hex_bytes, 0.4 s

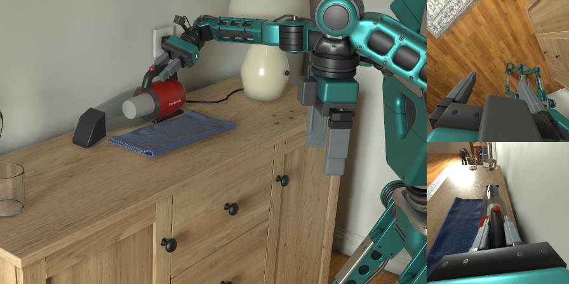R -128 564 1909, -61 49 -63, -78 -20 60, 29. L 182 399 973, 0 100 0, -12 0 99, 94. Camera 696, 2 37 93, 100 -4 0

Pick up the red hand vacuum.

8F883076C7F27F480CFFC800800800800800800000
